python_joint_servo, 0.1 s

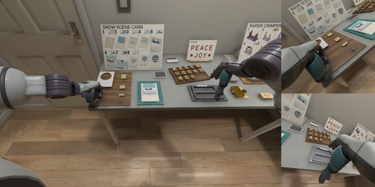R joints 77 53 -45 125 -136 90 -127, 680 -217 156, 0 0 -100, 100 0 0, 119, tips 21 -14 152, 30 130 154, 6 130 155. L joints 13 92 -14 135 35 -46 75, 524 370 19, 0 -12 -99, -100 -8 1, 4, tips 24 -41 133, 27 -75 135, 9 -55 92. Torso joints 429. Base. Head 17 51. Camera 212 22 557, 61 18 -77, 29 -96 0
right.servo_j([1.344, 0.923, -0.782, 2.177, -2.367, 1.576, -2.208])
right.gripper.move(0.119)
right.move_thumb(0.021, -0.014, 0.152)
right.move_index(0.030, 0.130, 0.154)
right.move_middle(0.006, 0.130, 0.155)
left.servo_j([0.235, 1.604, -0.241, 2.350, 0.611, -0.807, 1.314])
left.gripper.move(0.004)
left.move_thumb(0.024, -0.041, 0.133)
left.move_index(0.027, -0.075, 0.135)
left.move_middle(0.009, -0.055, 0.092)
torso.move(0.429)
base.move(0.000, 0.000, 0.000)
head.move(0.291, 0.882)

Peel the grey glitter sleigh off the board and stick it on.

left.servo_j([0.237, 1.571, -0.228, 2.350, 0.625, -0.827, 1.273])
left.move_thumb(0.024, -0.040, 0.133)
left.move_index(0.027, -0.076, 0.135)
left.move_middle(0.009, -0.055, 0.093)
